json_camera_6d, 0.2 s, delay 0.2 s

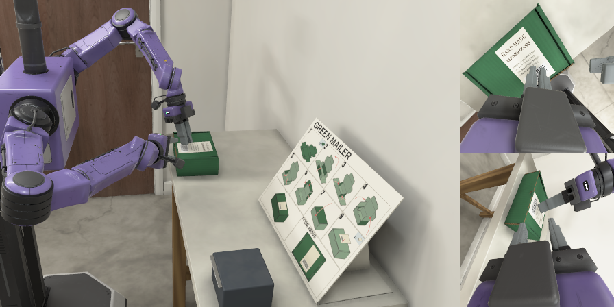R -182 -15 1353, 28 -8 96, 16 -98 -13, 45. L -147 -44 1458, 22 94 25, -61 33 -72, 8. Base. Camera 1606, 6 -89 -46
{"right": {"position": [-0.182, -0.015, 1.353], "rotation": [-0.946, -0.193, 0.260, 0.165, -0.978, -0.128], "gripper": 0.045}, "left": {"position": [-0.147, -0.044, 1.458], "rotation": [0.762, -0.002, -0.647, -0.609, 0.334, -0.719], "gripper": 0.008}, "base": [0.000, 0.000, 0.000]}

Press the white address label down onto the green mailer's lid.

{"right": {"position": [-0.171, -0.022, 1.284], "rotation": [-0.945, -0.196, 0.261, 0.207, -0.978, 0.015], "gripper": 0.060}, "left": {"position": [-0.167, -0.124, 1.496], "rotation": [0.762, -0.002, -0.647, -0.610, 0.334, -0.719], "gripper": 0.039}, "base": [0.000, 0.000, 0.001]}
